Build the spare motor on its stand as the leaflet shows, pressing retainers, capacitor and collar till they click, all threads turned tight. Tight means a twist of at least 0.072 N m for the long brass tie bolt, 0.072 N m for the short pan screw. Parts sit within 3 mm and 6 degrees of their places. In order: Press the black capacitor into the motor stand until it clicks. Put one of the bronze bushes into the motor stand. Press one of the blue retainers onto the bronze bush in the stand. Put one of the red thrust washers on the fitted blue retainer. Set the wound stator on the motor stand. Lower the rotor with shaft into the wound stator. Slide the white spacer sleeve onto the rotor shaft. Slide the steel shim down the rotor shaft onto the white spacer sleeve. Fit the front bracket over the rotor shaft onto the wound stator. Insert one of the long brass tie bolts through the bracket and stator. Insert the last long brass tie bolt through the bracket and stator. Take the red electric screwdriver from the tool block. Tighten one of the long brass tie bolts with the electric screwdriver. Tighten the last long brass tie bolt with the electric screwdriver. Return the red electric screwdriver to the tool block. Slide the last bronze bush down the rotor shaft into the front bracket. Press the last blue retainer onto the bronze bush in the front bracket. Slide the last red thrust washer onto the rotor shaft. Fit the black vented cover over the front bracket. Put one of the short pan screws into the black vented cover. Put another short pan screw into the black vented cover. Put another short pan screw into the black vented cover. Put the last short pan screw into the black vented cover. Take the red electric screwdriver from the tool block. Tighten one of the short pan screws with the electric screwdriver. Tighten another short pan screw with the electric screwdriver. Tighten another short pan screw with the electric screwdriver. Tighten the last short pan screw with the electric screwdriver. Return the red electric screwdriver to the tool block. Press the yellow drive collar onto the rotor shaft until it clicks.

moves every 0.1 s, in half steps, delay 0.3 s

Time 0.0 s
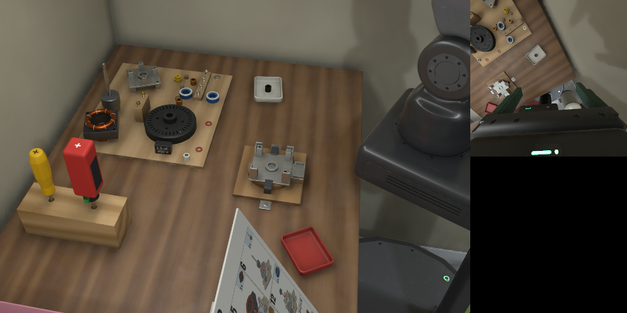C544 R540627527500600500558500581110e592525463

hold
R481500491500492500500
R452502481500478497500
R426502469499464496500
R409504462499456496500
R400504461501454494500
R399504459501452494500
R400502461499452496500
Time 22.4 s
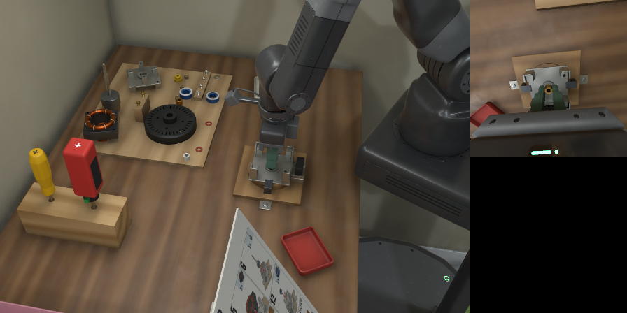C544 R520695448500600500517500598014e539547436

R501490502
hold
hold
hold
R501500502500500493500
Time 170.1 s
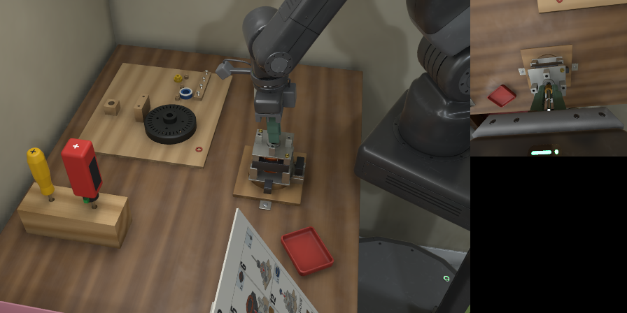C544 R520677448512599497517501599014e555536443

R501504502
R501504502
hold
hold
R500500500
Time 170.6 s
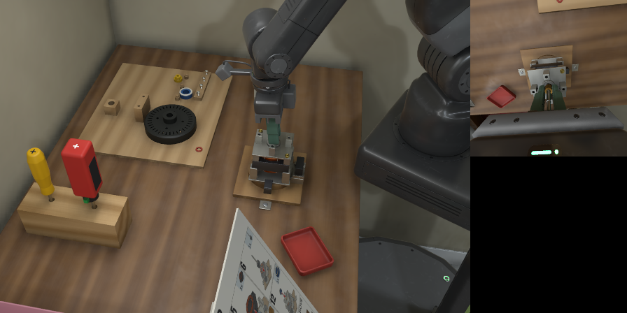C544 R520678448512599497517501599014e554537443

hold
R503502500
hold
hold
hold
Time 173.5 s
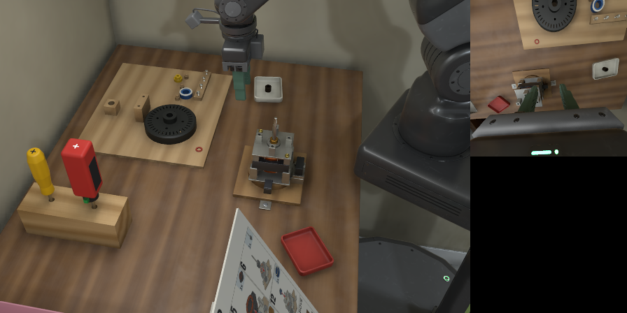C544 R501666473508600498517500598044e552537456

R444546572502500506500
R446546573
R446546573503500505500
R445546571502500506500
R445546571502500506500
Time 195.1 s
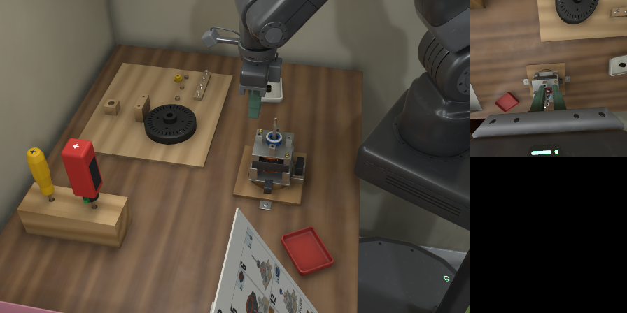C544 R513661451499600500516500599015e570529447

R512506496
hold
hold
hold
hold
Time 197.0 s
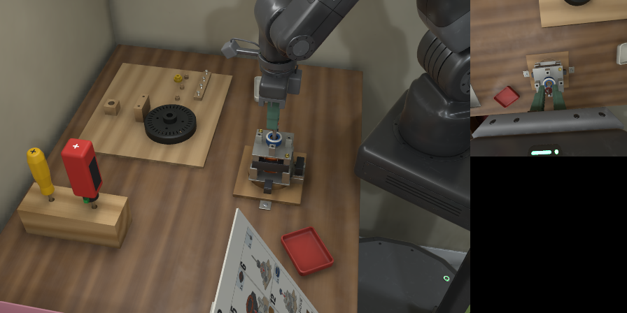C544 R518669448500600500517500598015e565532444

R501516502
R503506500
hold
hold
R503502500500500500507
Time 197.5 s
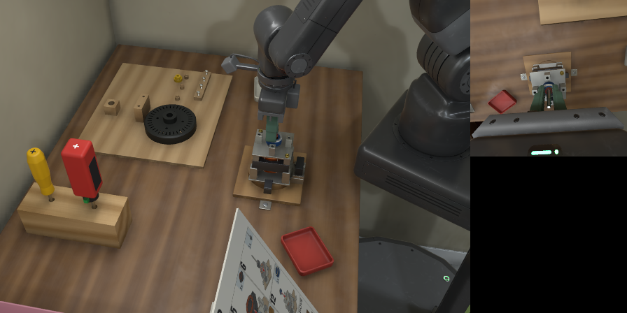C544 R518676448500600500517500598015e559534442

hold
hold
hold
hold
hold
hold
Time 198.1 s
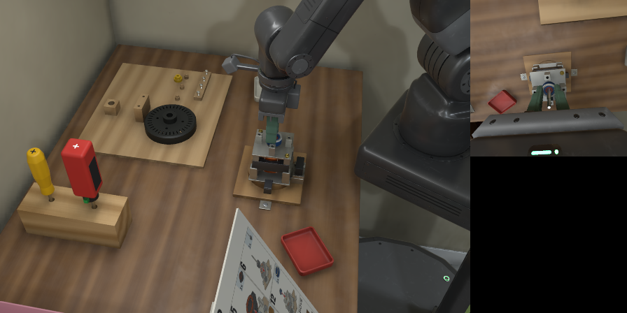C544 R519676448500600500517500598022e559534442

hold
R501472502
R501438502
R498412504
R490410510500500500522
R463448527
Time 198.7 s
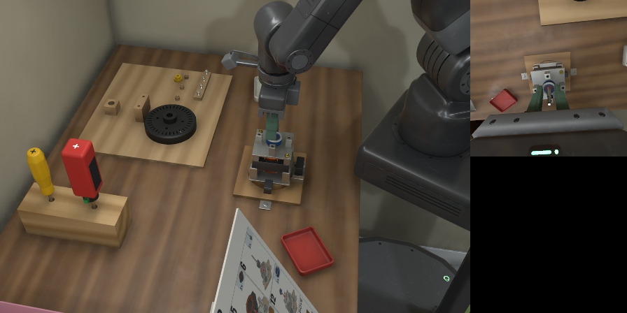C544 R518670448500600500517500598022e566531444

R434492542
R420526550
R421544552
R424550552
R426550551
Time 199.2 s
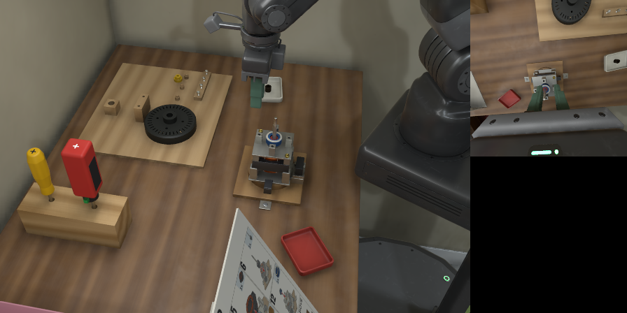C544 R506660456500600500517500598022e565531449

R425548549
R425548549
R426550548501498502500
R426550548
R426548548
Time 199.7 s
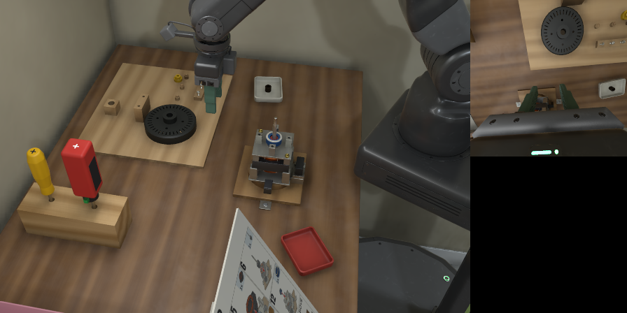C544 R485674470500600500517500599044e541543454

R429546548
R442540539
R460532526
R482516513
R496504505
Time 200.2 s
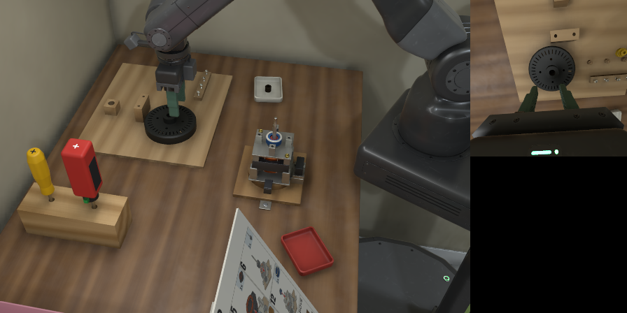C544 R465687482500600500516500599044e523559461

hold
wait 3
R504496499
hold
hold
hold
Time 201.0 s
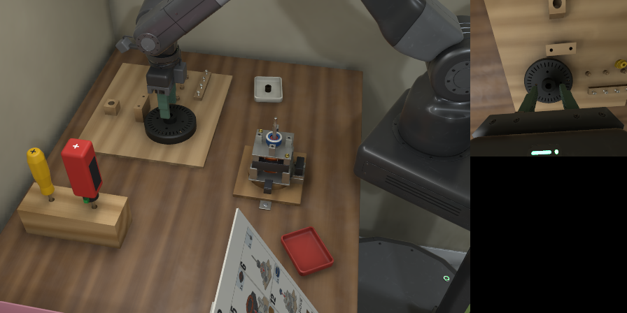C544 R462690484500600500516500599044e521562462

R503518500
R503536500
R502534499
R502522499
R503508500
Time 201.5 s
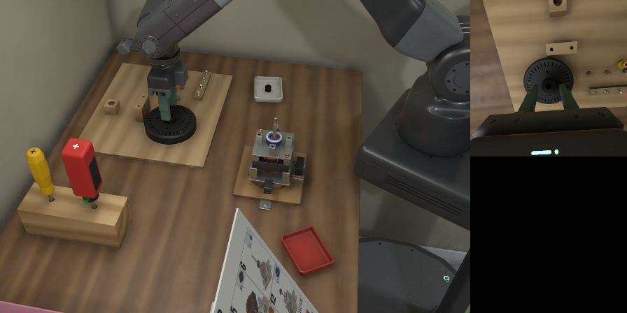C544 R463694484500600500516500599044e519564462

hold
hold
R503500500500500500479
hold
hold
hold
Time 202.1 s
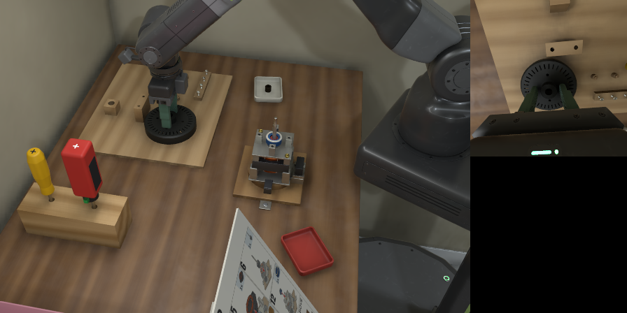C544 R462697484500600500516500599044e517566462

hold
hold
hold
R503498500498500501492
hold
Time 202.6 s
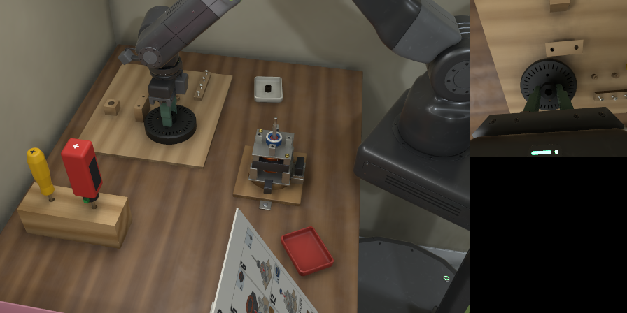C544 R463697484500600500516500599031e517566462

R503498500500500500500
hold
hold
R505466497
R513432493
R530414483
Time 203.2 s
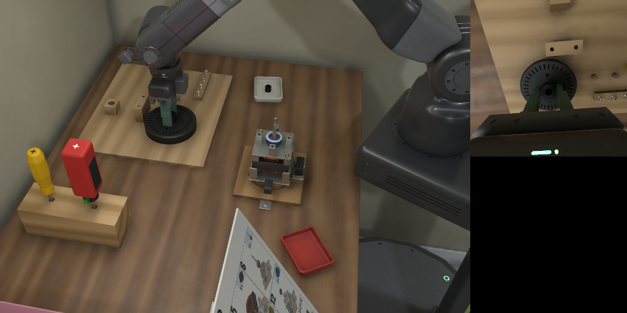C544 R463697484500600500516500599031e517566462

R548416471
R567426459
R576436455
R579442453
R581442452
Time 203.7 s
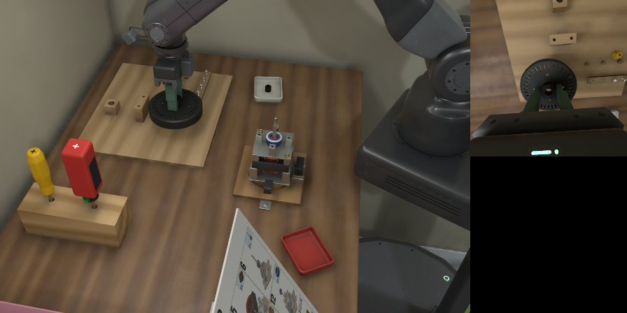C544 R470679479499600500516500599031e532550458

R582442449
R580444450
R581444452
R581442452
R581442452
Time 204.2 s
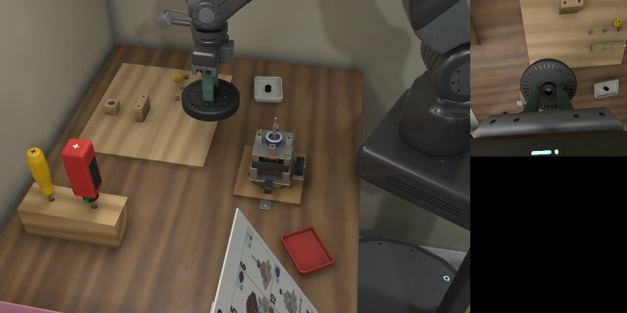C544 R492663465499600500516500599031e556535451

R578450451
R573482455
R564516462
R537534476
R511538492
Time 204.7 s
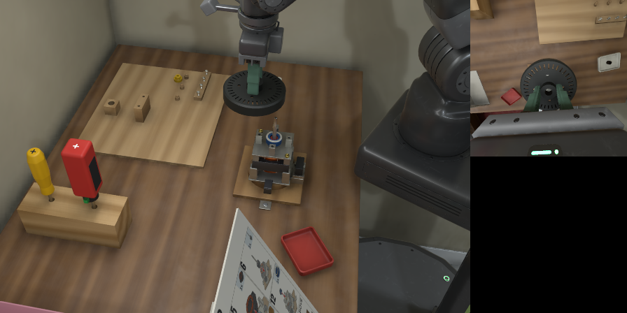C544 R513649452499600500516500599031e582527450

R500526500
R501508502
hold
hold
hold
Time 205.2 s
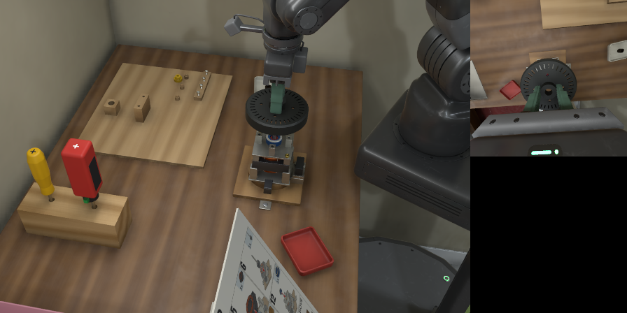C544 R520656448500600500516500599031e580527448

hold
R498500501
hold
hold
R501500502
hold
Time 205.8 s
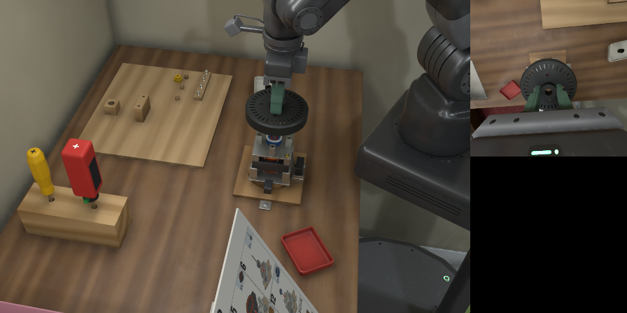C544 R520656448500600500516500599031e580527448

hold
R501520502
R501542502500498500500
R500556500
R501560502500498500500
R503554500500498500500
R501542502498498501500
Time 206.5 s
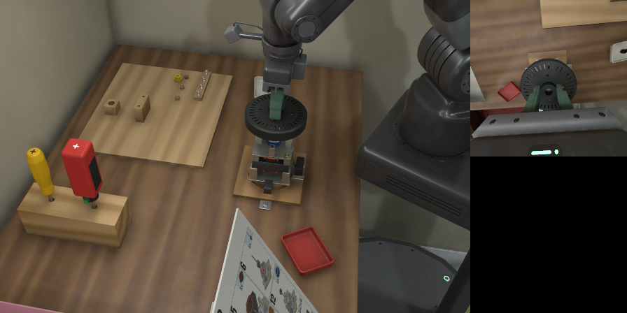C544 R520663448500600500516500599031e571529446

R501528502
R503514500
R503504500
hold
R501502502500500500500
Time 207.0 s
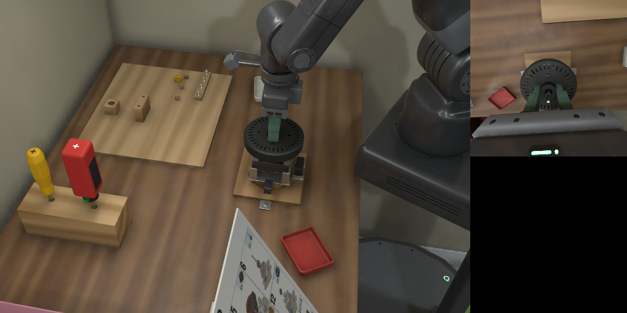C544 R520675448500600500514500599031e561533443

hold
hold
R503502500500500500510
R503502500500500500507
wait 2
R501494502
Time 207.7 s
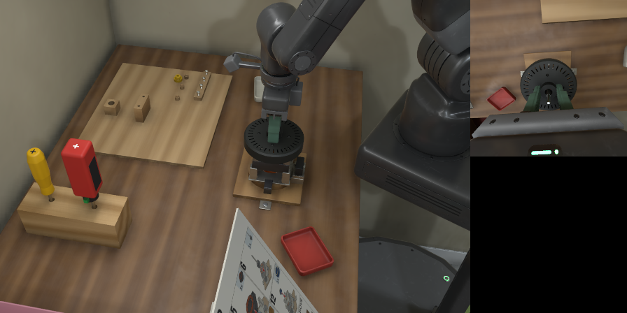C544 R520675448500600500514500599041e561533443

R501468502
R500436503
R497414510
R491412521500502500483
R473452549500512500500
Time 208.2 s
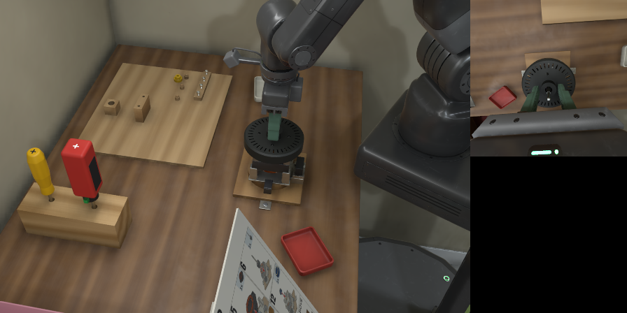C544 R519668448500600500514500599038e568530445

R458500575500524500500
R450534585500528500500
R449544586500526500500
R450548585502524499500
R453548585503524500500
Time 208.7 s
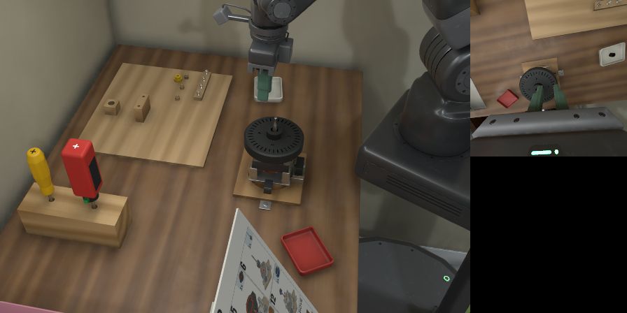C544 R511660463500600499528501596021e569530452

R453548585501524502500
R453548585501524502500
R453550585501524502500
R452548584503524500500
R453548583502524499500
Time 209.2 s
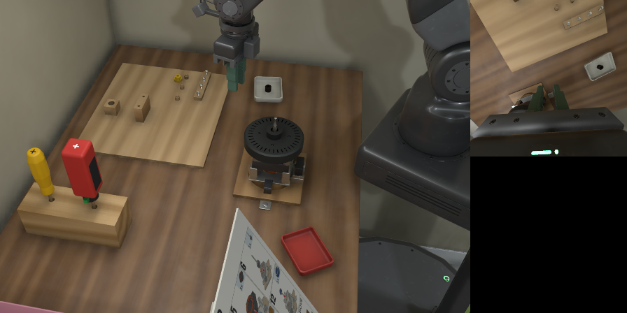C544 R498673486500600499549501587021e547540462

R453548583500524500500
R453548583501528502500
R457544578501530502500
R467540563501520502500
R475534545
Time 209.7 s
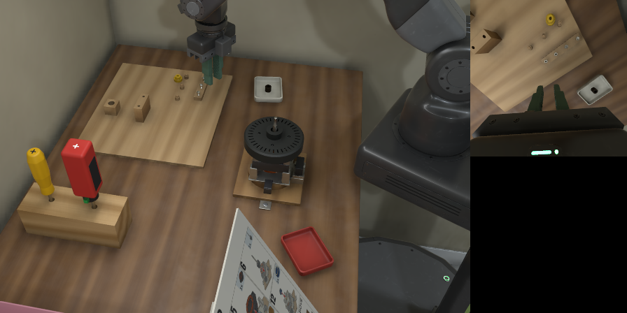C544 R484686509501600499569500573021e531554477

R488520521
R499506506
hold
hold
hold
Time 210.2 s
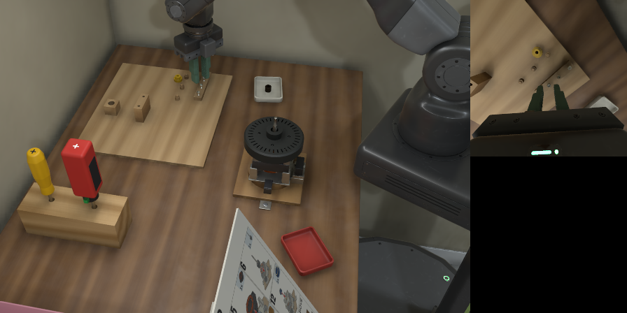C544 R478694519500600500575500566021e525563484

hold
R502498499
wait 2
R502510499500510500500
R502522499500518500500
R503524500500514500500
R503518500
hold
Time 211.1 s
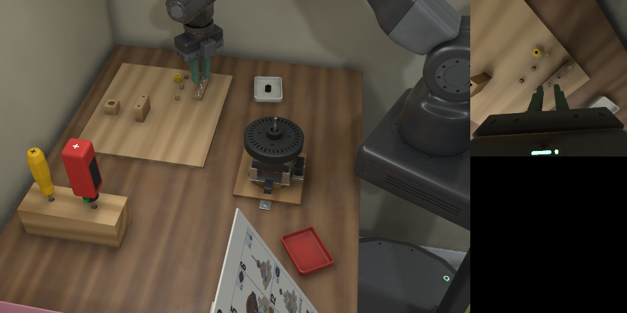C544 R478695519500600500578500563021e524564484

R502502499
R502500499500500500486
hold
hold
hold
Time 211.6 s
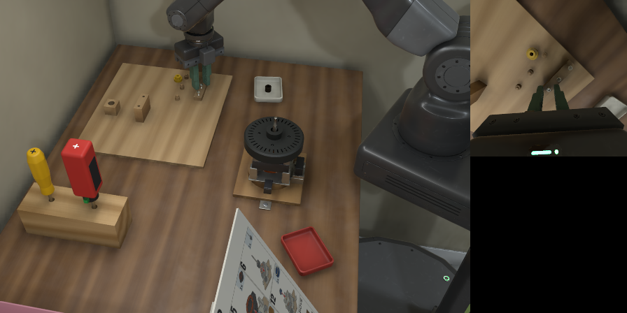C544 R478699519500600500581500559021e522566485

hold
hold
hold
hold
hold
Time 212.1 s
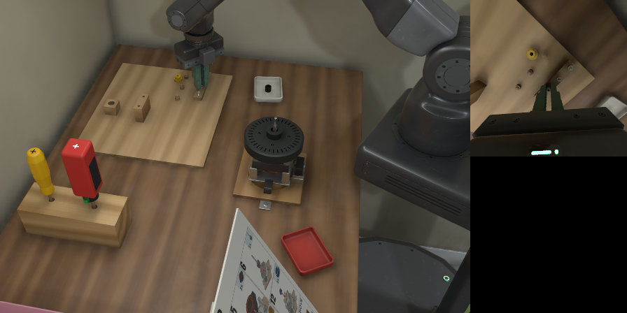C544 R478699519500600500581500559008e522566485

hold
R503468498
R505436494
R518420477501504502500
R532424455500510500500
R545440436500518500500
R553460423500524500500
R558470416499526498500
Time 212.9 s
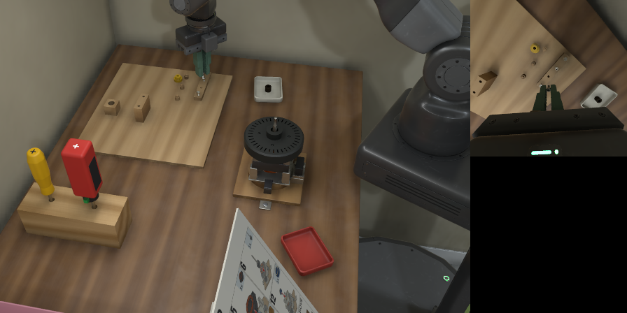C544 R482684513500600500583500556008e531554479

R557472415499526498500
R560472415500526500500
R560472415500524500500
R558472416499524498500
R557472415497524500500
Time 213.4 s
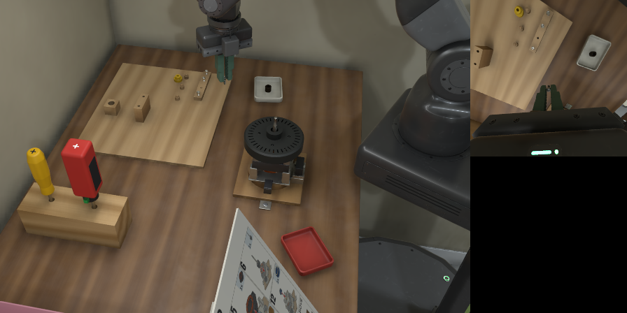C544 R497675491500600501594500535008e545541465

R558472416498524501500
R558472416500524500500
R557476418499526498500
R551482424497526500500
R538500446498516501500
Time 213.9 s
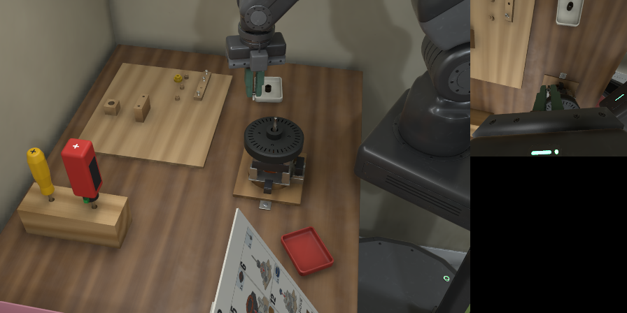C544 R513667468500600501599500512008e563532453

R521516470
R507514490499500498500
hold
R500500500
hold
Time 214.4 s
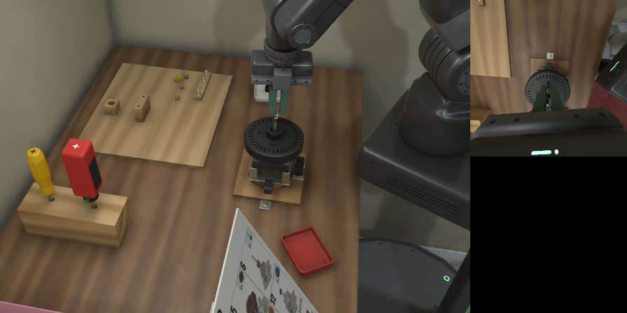C544 R521667455500600500600500500008e569530448

hold
hold
R501500502
hold
R501500502
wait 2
R501512502500500503500
R501524502499500506500
R500520503499500506500
R501510502
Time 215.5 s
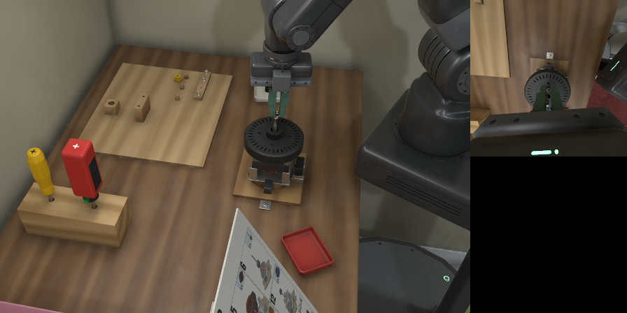C544 R521668455500600500600500500008e568530448

R501508502
R500506500
R500504500
hold
hold
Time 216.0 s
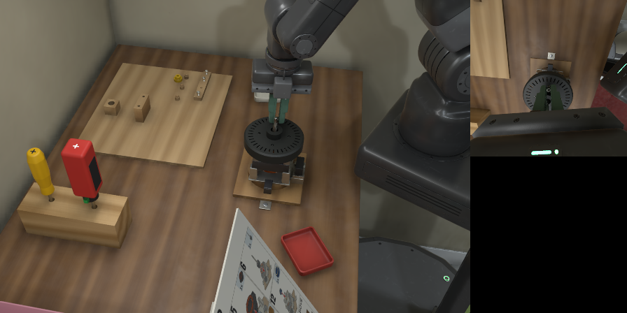C544 R521673456497600500600503500008e564532447

hold
R503502500
R503508500
R501510502
R501508502500500500507
hold
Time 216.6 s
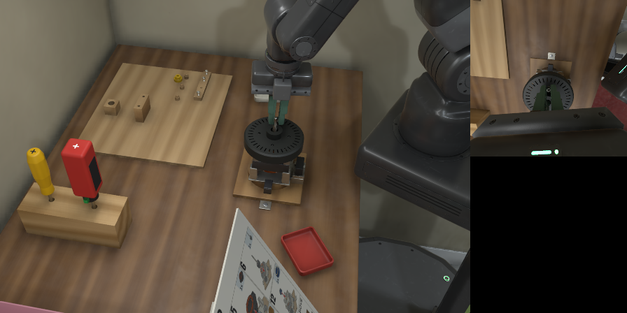C544 R521673455497600500600503500008e563532447

hold
hold
R498496501
R494474509
R485454520500498500506
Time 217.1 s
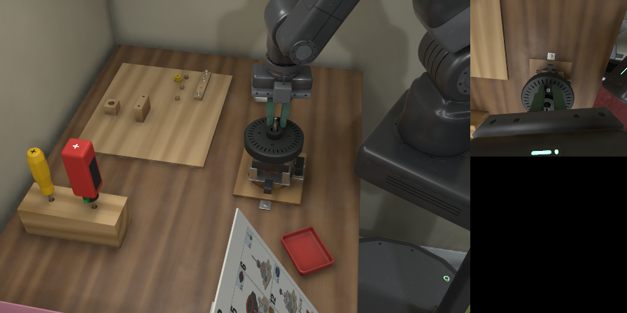C544 R521675455497600500600503500015e561533447

R470472544500484500500
R454504563500470500500
R444526572500468497500
R442534576502470499500
R442538576502470499500
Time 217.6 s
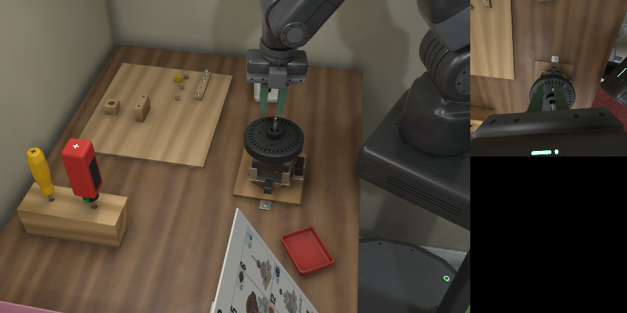C544 R516669462497600499600503509021e562532452

R442538576502470499500
R442538576503470500500
R443538575503470500500
R443536575503470500500
R443536575500470500500
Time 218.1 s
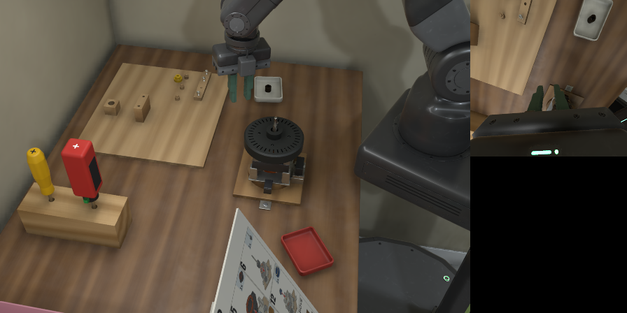C544 R499679483499600499593501537021e542543463

R445536574500466500500
R450534571503464500500
R458528558503476500500
R467520543501490502500
R483510524
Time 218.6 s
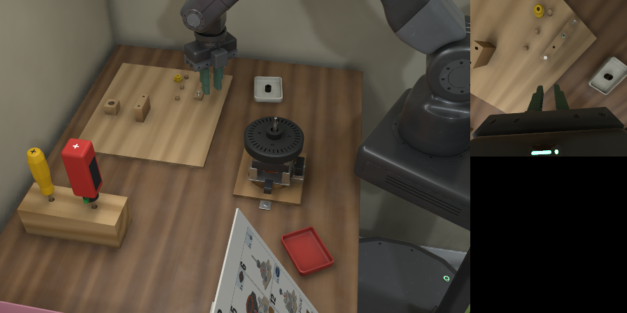C544 R483690504500600499577501564021e528557476

R497502507500500500500
hold
hold
hold
hold
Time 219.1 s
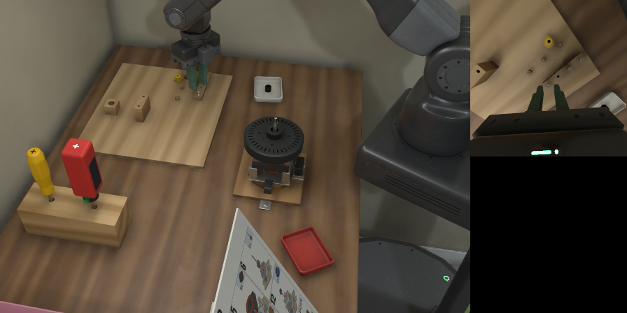C544 R477693511500600500572500570021e524562479

hold
R503498498
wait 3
R500510500500490500500
R500522500500482500500
R503524500501486502500
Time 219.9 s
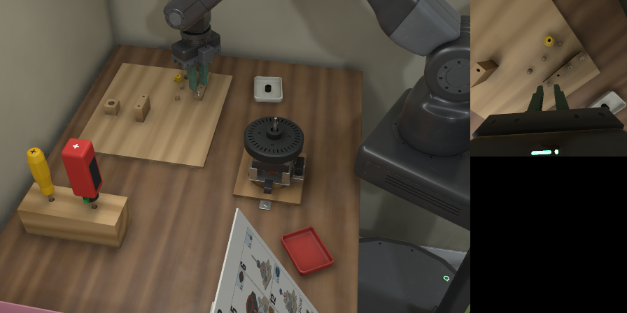C544 R477693511500600500572500570021e524562479

R503518500
R503510500500500500500
hold
R502498499
R502498499500500500486
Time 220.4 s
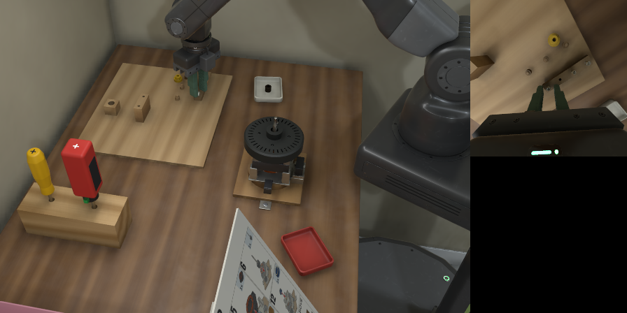C544 R477699511500600500565500576021e522565480

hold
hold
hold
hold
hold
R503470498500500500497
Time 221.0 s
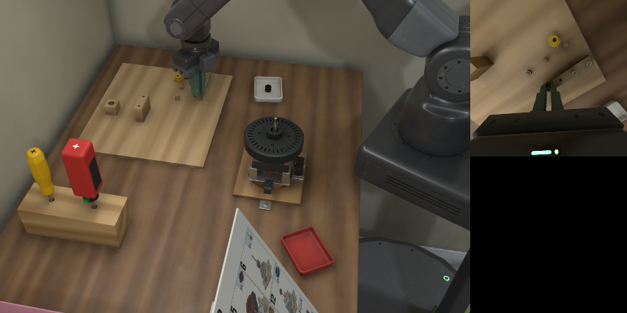C544 R477699511500600500565500576008e522565480

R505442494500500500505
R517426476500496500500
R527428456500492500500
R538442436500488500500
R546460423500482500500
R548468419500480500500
